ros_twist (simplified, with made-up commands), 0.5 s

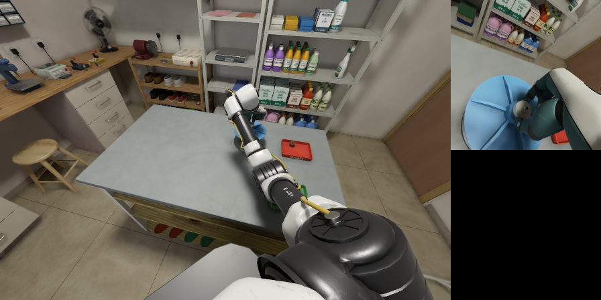R 544 -516 971, 1 1 -100, 34 -94 0, 14, tips 14 26 124, 15 65 126, 7 45 62, -10 43 56, -22 42 51. Base. Head -33 45. Camera 74 -48 1460, 57 -38 -72, -54 -84 1

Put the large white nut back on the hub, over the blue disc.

twist: {linear: {x: -0.001, y: 0.001, z: -0.001}, angular: {x: 0.00, y: 0.00, z: -1.43}}
gripper: {position: 0.000}
thumb: {thumb_x: 0.000, thumb_y: 0.000, thumb_z: 0.000}
index: {index_x: 0.000, index_y: 0.000, index_z: 0.000}
middle: {middle_x: 0.000, middle_y: 0.000, middle_z: 0.000}
ring: {ring_x: 0.000, ring_y: 0.000, ring_z: 0.000}
little: {little_x: 0.000, little_y: 0.000, little_z: 0.000}
cmd_vel: {linear: {x: 0.000, y: 0.000}, angular: {z: 0.000}}
head: {pan: 0.00, tilt: 0.00}
